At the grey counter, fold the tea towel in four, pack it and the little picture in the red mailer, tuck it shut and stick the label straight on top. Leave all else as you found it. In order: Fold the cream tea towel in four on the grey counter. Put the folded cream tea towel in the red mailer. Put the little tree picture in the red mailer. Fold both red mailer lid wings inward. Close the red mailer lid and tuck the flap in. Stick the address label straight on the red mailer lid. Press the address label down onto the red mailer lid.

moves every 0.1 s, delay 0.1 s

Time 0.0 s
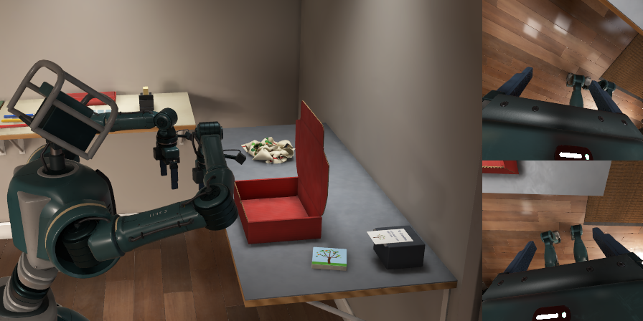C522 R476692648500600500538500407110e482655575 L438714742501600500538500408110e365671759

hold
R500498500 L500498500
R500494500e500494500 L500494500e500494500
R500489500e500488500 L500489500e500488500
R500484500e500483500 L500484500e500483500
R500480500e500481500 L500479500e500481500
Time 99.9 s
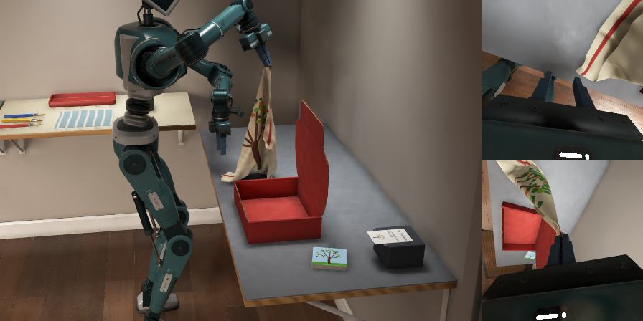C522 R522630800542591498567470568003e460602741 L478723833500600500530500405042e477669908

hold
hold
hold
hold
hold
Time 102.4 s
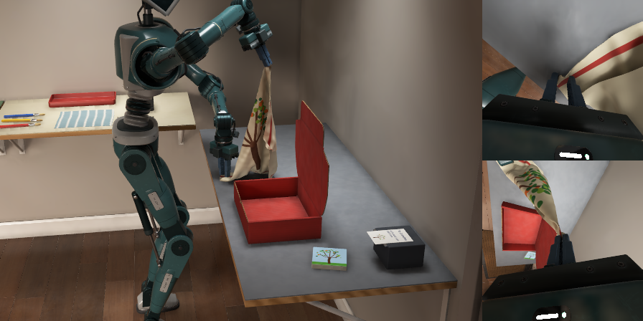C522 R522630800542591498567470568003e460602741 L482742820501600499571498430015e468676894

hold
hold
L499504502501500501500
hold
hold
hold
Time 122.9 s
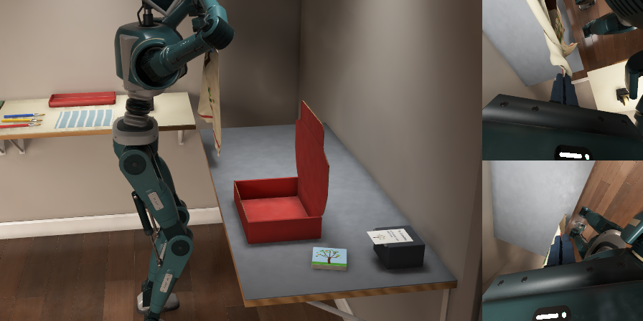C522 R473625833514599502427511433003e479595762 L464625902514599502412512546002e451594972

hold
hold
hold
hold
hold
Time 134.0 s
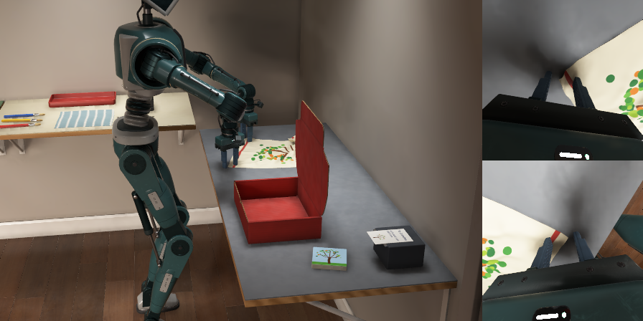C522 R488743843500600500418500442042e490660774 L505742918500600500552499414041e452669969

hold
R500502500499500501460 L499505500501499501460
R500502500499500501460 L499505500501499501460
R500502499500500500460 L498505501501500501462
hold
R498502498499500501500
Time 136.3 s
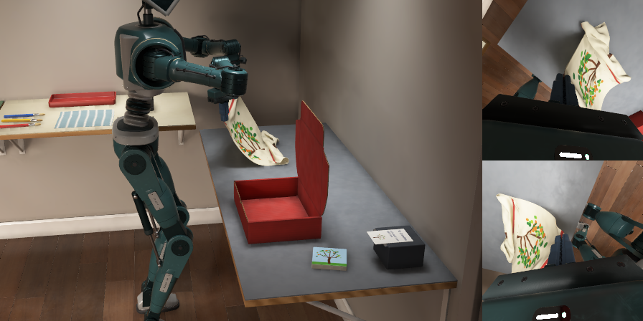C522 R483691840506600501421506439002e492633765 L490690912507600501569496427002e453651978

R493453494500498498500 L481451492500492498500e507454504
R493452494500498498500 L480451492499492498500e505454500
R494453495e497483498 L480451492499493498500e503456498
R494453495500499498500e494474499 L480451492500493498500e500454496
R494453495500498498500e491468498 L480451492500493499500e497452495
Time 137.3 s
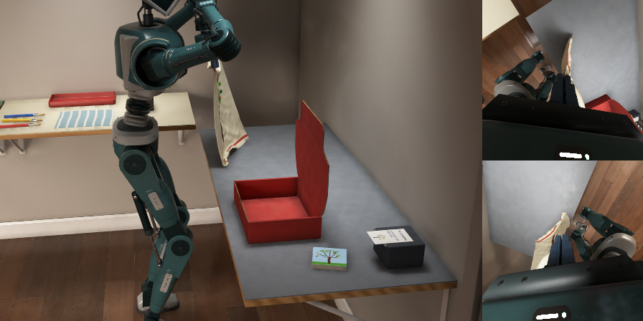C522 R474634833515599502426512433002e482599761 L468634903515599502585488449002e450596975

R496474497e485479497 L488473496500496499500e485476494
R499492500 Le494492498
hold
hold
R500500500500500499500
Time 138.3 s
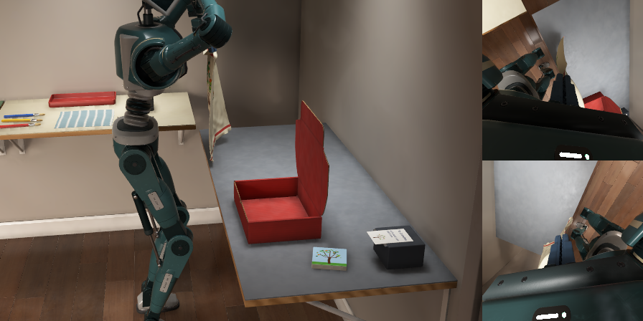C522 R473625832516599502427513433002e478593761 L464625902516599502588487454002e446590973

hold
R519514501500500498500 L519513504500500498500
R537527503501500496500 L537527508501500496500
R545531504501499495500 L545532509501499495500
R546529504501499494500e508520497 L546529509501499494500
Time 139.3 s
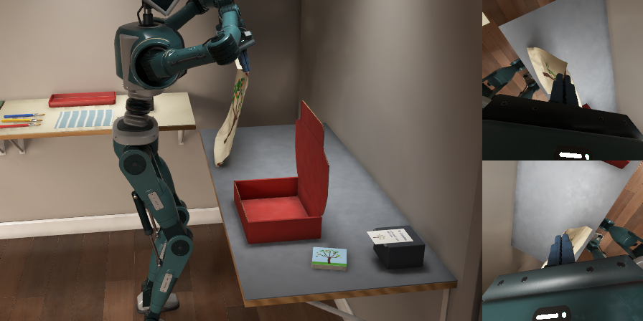C522 R510646836529596503430524433002e486609761 L500646908529596504585477453002e456605974

R546525507501500494500 L546526507501500494500
R543530507502500494500 L543531506501500494500e512514495
R539535506502500494500 L539536506501500494500e511516496
R536539505501499494500 L536539506501500494500e511518496
R534541506501499494500 L534541505501500494500e511519495
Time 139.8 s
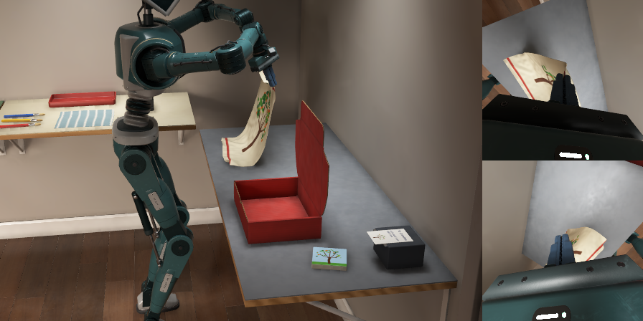C522 R533663839538592505432532434002e491619765 L524663911538592506583469453002e463614971

R533541505501500494500 L533542505500500494500e511521494
R532541505501500495500 L533541505500500494500e511521493
R532542505501500495500 L533541505501500494500
R533542505501500494500 L532541504501500494500
R533541505501500494500 L532542505501500494500
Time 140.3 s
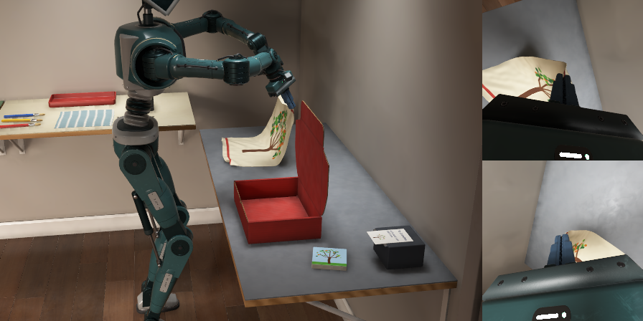C522 R550684841546589506435538434002e494628769 L541683913546589506580462453002e468624968

R527538504501500496500 L527538504
R500521500500500504500 L500521499499501504500e504506496
R471504496499500513500e498494494 L471504495498500512500
R457499493498500517500e497492492 L458499493497500516500
R455506493497500518500e497498493 L456505493497500518500
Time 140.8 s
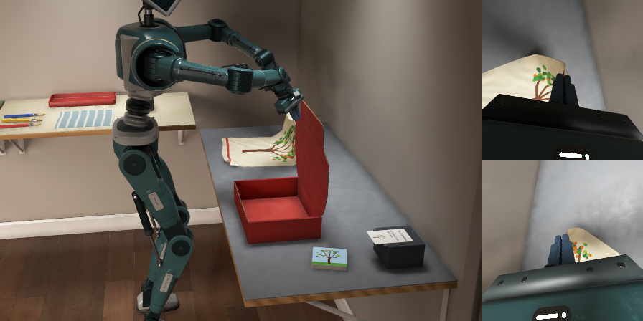C522 R551698841540592505433533433002e495634772 L542698913540592506582467453002e471630965

R457512494497500519500 L457511493497500519500
R457513494497500519500 L457513493497500519500
R456511494497500519500 L456512493497500519500
R459511494497500517500 L459511494497499517500
R475507496498500511500 L476507496498500511500
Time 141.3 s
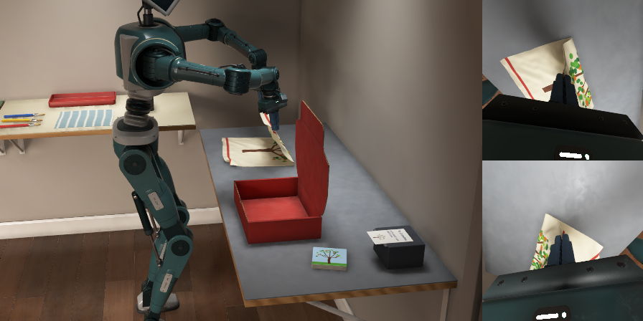C522 R530703838509600501427508432002e494636770 L520703911509600501588492454002e469632967

L493502498
L499500499
hold
hold
hold
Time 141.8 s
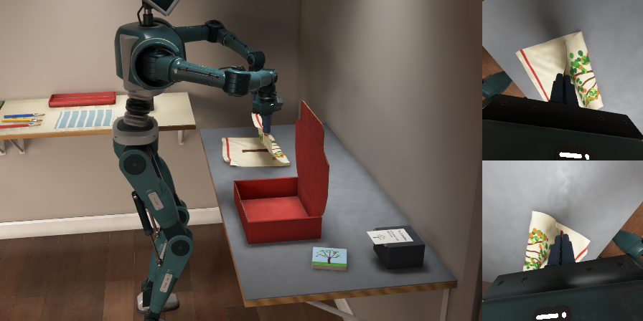C522 R523705837500600500426500432002e494637770 L514705910500600500589500454002e469633968

hold
hold
hold
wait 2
R482512503 L486513505
R464525506 L471526510e487507513
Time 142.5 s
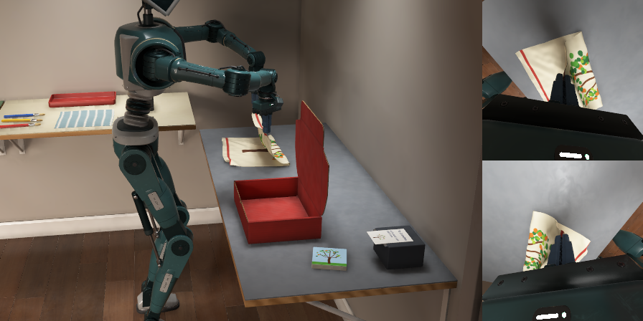C522 R520707838500600500426500432002e494638769 L512707911500600500589500454002e467634969

R458529507 L466530512
R459529507 L466529512
R459529507 L466530512
R459529507 L467530512
R460530505500500501500 L468531511501500500500
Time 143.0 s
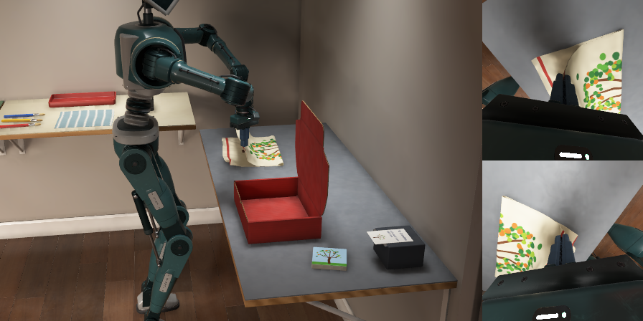C522 R500722842500600500426500432002e493645770 L495722917500600499589500454002e459639976

R463532504 L469533509
R468537502e497523508 L472536506e492515503
R473538500e496523508 L477536504e496515499
R485524498e497514505 L487523502
R496509498500500500538 L496508501501500500537
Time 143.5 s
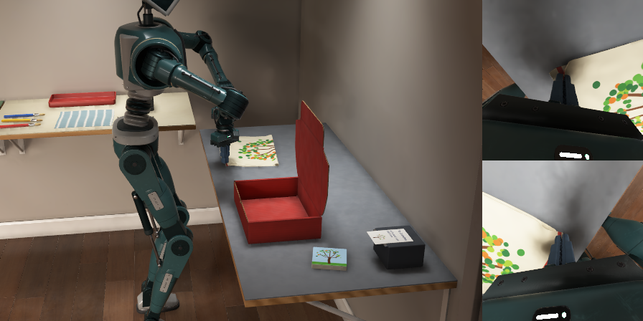C522 R482741844499600500426500432002e491658775 L480741920500600499589500454002e453647979

hold
R501500498
hold
hold
hold
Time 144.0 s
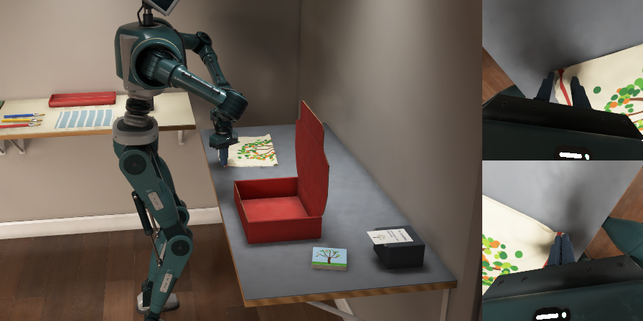C522 R482742844500600500426500432009e491659775 L480742920500600500589500454039e453648979

hold
hold
hold
hold
R500497500 L500497500
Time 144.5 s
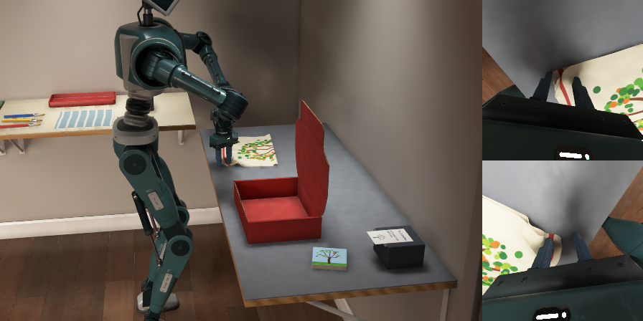C522 R482742844500600500426500432040e491659775 L480742920500600500589500454039e453648979

R500481500 L500480500
R502464500500499500506 L501463500500502500506
R510457502500494498500 L501457498500511500500
R519460504499487497500 L502460492500522500500e503477502
R534472509499484497500 L506469480500527501500
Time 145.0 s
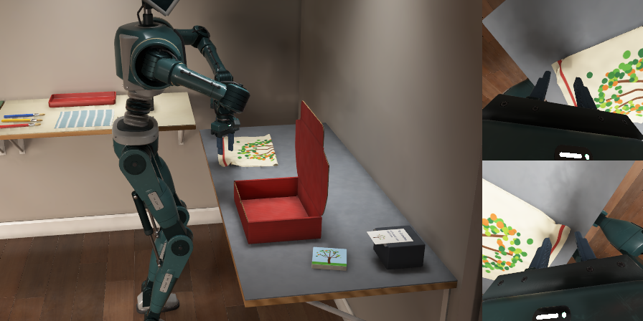C522 R485726844502600500431501428046e493652773 L480726919500600500582500443045e451642982

R546486512500484497500 L508480468500527501500
R551493513500484497500 L508491460500527500500
R552495514499484496500 L506500457500527500500
R552495514499485496500 L504506457499527500500e533504465
R551496515499485496500 L503508457499527500500
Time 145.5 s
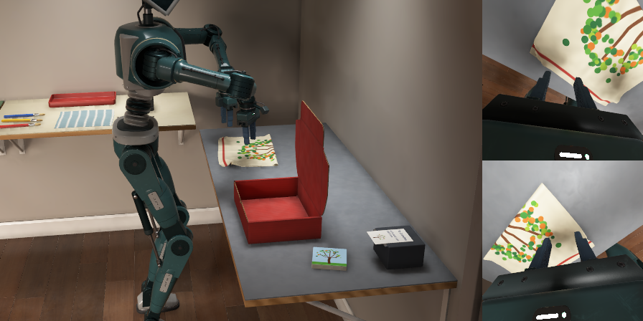C522 R511719851507600500457503410046e497643779 L483719900500600500542500409045e466638971

R547498522499484496500 L502509457500527500500
R541501531499484496500 L501509460500525500500
R526505541498484496500 L501505476499515500500
R511509548498484496500 L500501493499505500500
R502511552498484496500
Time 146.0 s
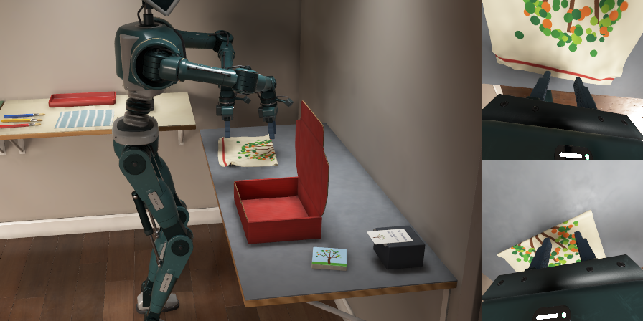C522 R532720870514599500489502401046e501644802 L484723882500600500503500400045e478642952

R498511549498485496500
R498508530499491498500
R498503510500497499500
hold
hold
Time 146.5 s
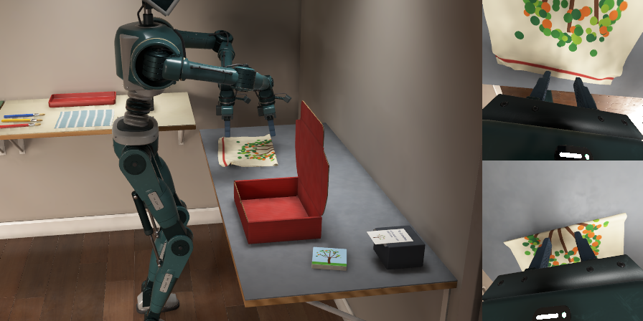C522 R532723884517599500503500400046e500646815 L484723882500600500503500400045e478642952

R499517503500499502534 L500517501500499499534
R497534506500497505500 L500533503500497498500e499517495
R496540508500497506500 L500538503501497498500
R497536507500497505500 L500535503500498498500
R498528504 L499527501
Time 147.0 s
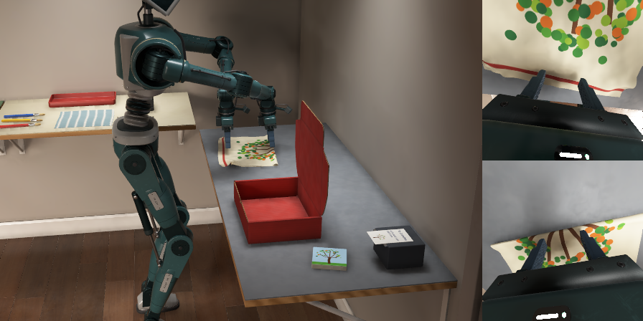C522 R531738887509600501507500400074e495656823 L484738883503600500507500400073e477650950

R499518501 L500518501500499499500
R500509500500500500500 L500509500
hold
hold
R500505499500500500490 L500504500500500500490
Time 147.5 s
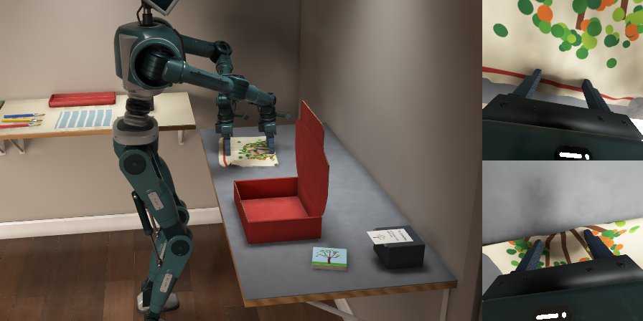C522 R530742887509600500508500400080e494659826 L484742883504600500508500400079e477653949

R500505499500500500490 L500504500500500500490
R500505500501500500490 L500504501500500501490
R500505500501500501490 L500504501500500501490
R500505500500500501490 L500504501500500500490
R500505500500500500490 L500504501500500500490
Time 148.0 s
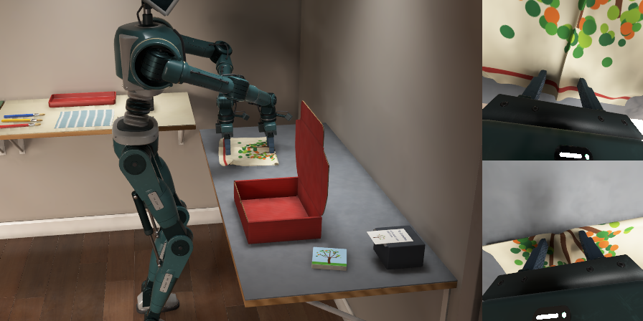C522 R531742887508600500508499400057e494659826 L484742883504600500508500400059e477653949

R499505500501500500490 L500504501500500500490
R500505499501500500490 L500504501500500500490
R500505500500501500490 L499504501500500500490
R499505500500501500490 L499504501500500500490
R499505500501500500490 L499504501500500501490
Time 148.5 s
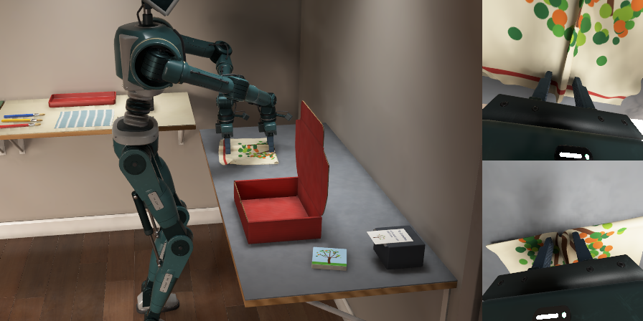C522 R531742887509600500507499400033e494659826 L484742883504600500508500400033e477653949

R500505499500500500490 L500504501500500501490
R500505500500500500490 L500504501500500500490
R500505500500500501490 L499504501500500500490
R500505499500500501490 L499504501500500500490
R499505500500500500492 L499504501500500500492
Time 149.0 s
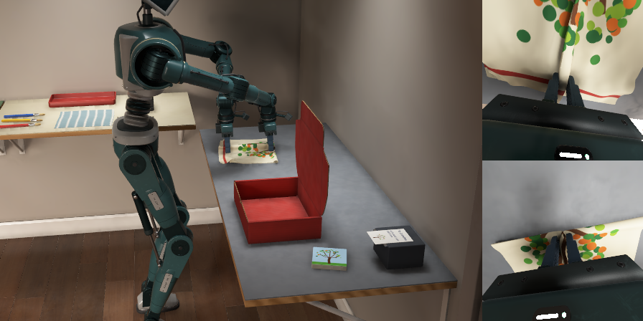C522 R531742887508600500508500400012e494659826 L484742883504600500508500400014e477653949

R499505500500500500494 L499504501500500501493
L499504501500500501494
L499504501500500500494
L499504501501500500495
hold
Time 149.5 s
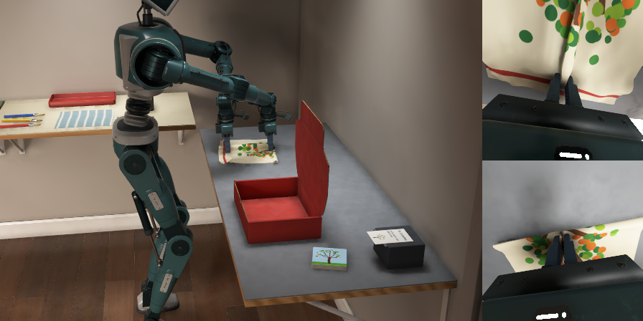C522 R531742887509600500508500400007e494659825 L484742883504600500508499400011e476653950

L499504501500500501500
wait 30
R500504500 L499503501
R500502500 L499501501
R499501500 L500500501
R499499500 L500498501
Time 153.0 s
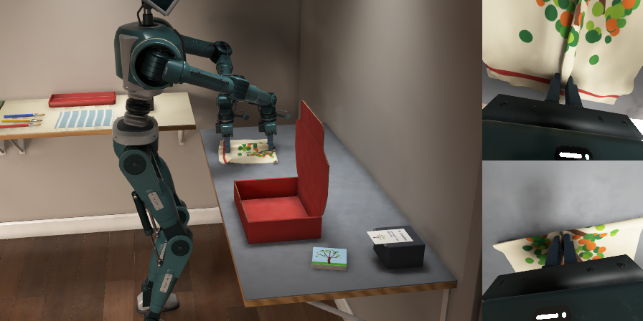C522 R531742887508600500508500400007e494658825 L484742883504600500508500400010e477653950

R499493500 L500492501e502492501
R499486500 L501485500
R499479499 L502479500
R500476499 L501476500
R500484500 L500484500
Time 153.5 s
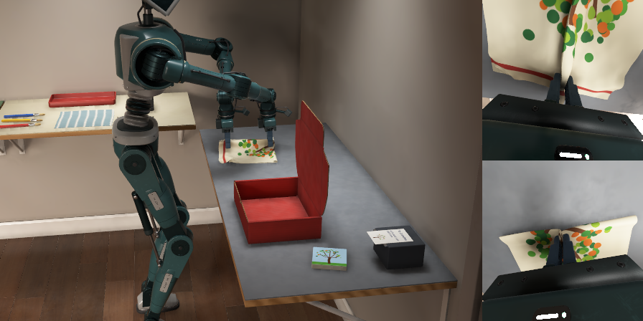C522 R530735887508600500508500400004e497653822 L484734883503600500508500400010e477647951

R500495500
hold
hold
hold
hold
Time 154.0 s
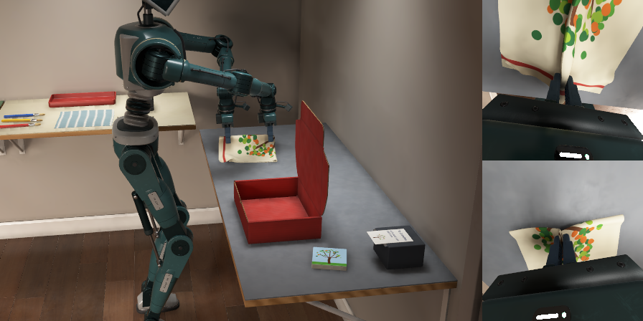C522 R530732887508600500508500400004e497653822 L484732883503600500508500400010e477647952

hold
hold
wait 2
R500489500 L501489500
R500478500 L501478500
R501470500 L500471500e502480503
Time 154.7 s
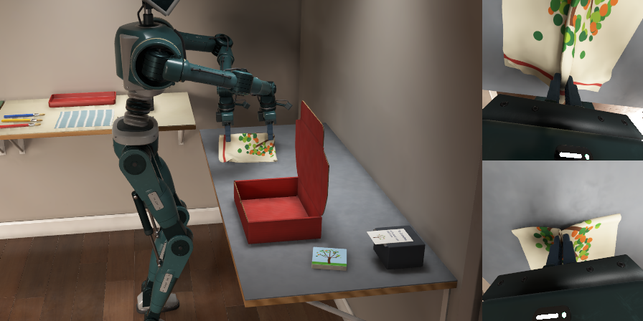C522 R530727887508600500508500400004e498650820 L484727883503600500508500400010e477644953

R500467500 L500467500
R501465499 L501465500
R500465498500502500500 L500465500500501500500
R497466491501508500500 L497465503500507500500
R495467484501514501500 L495467507500514501500
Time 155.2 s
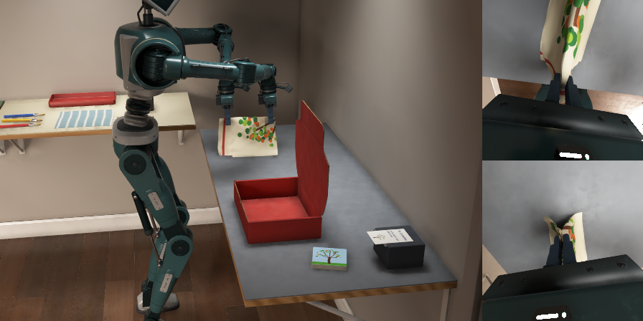C522 R530708885509600501502501400004e501639815 L484708884504600500503500400010e477632956

R493473480501517502500 L494474507501518501500
R492480480501518502500 L495480508501518501500
R491484479501518502500 L496483508501517501500e494486508
R490484480501518501500 L497484508501518500500e494486507
R489483480501518501500 L498484507500518500500e493488508
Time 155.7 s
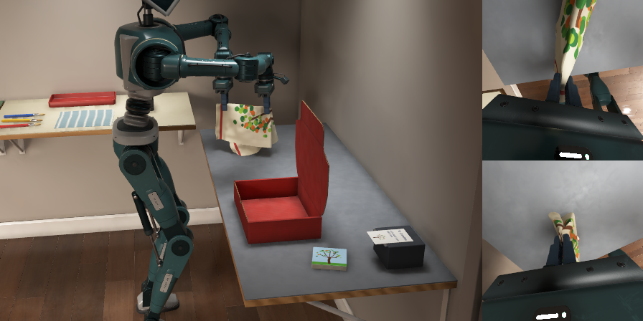C522 R525696874507600501469503405004e502633801 L481696888503600500469501405010e473624961

R488483481501517502500 L498483507500517501500
R487484481500517502500 L499483507501517501500
R487484482500518502500 L501484506501518500500
R486483482500518501500 L502484505500518500500
R485483482500518501500 L502483505500518501500
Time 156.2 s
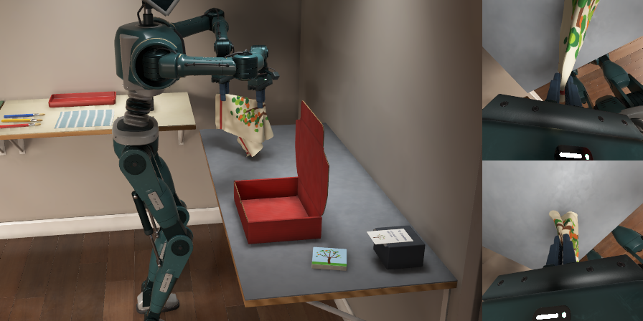C522 R517687864505600500438503421004e501628790 L481687892502600500438501421010e470619965

R484484483500518502500 L502483504500517501500
R483485484501517502500e495488482 L503485504501517500500
R482490485501517501500e495491483 L505491504501518500500
R481497485500518501500 L505497502500518500500
R482500486500518502500 L505501501500517500500
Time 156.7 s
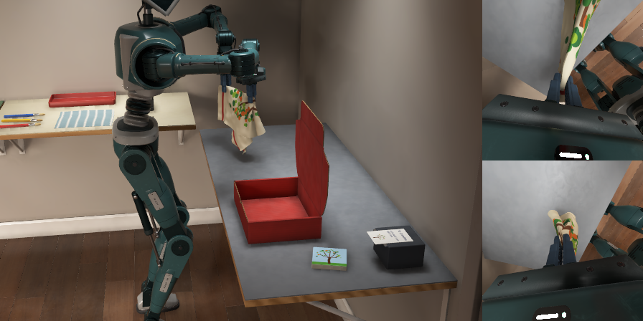C522 R508681856503600501417503444004e499624781 L483680894501600500417501444010e468617967

R481500487500518502500 L506501501500517500500
R480500488500518502500 L506500500500518501500
R480500489500518501500 L506500499500518501500
R480500490499517501500 L507500498500518500500
R481500491499516502500 L507500497500516500500e503498496
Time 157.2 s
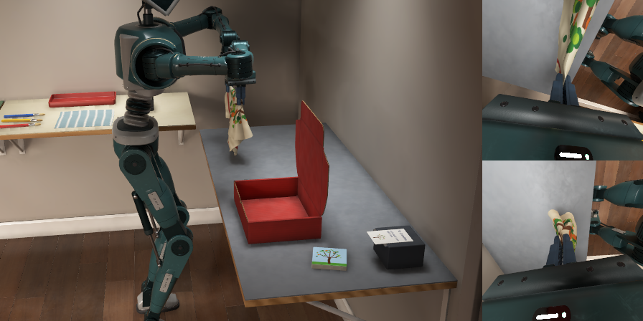C522 R496681849501600500402501478004e496624773 L486680893500600500402500479003e469618966

R488500495500510501500 L504500498500510500500
R496500498
hold
R500500500500500501500
hold
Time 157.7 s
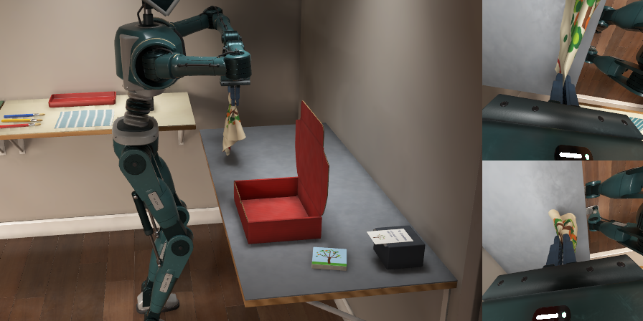C522 R493681847500600500401500487004e495624772 L487680893500600500401500487003e469618965

hold
hold
hold
hold
hold
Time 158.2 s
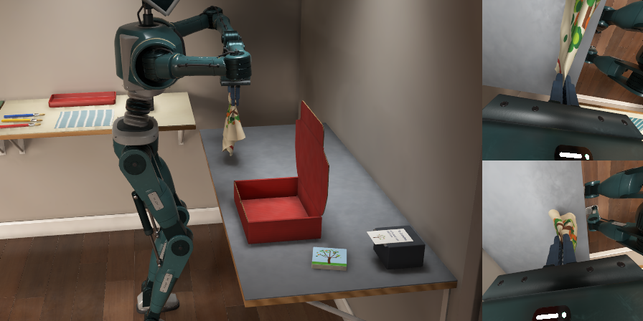C522 R493681847499600500401500487004e495624772 L487680893500600500401500487003e469618965

hold
hold
hold
hold
hold
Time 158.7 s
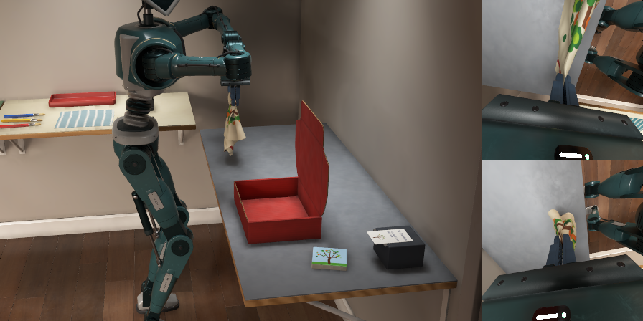C522 R493681847499600500401500487004e495624772 L487680893500600500401500487003e469618965

hold
hold
hold
hold
hold
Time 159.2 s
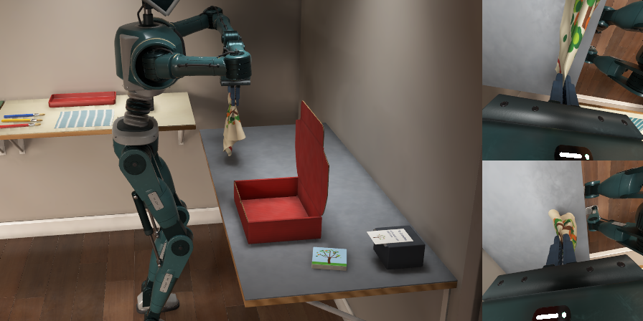C522 R493681847500600500401500487004e495624772 L487680893500600500401500487003e469618965

hold
hold
hold
hold
hold
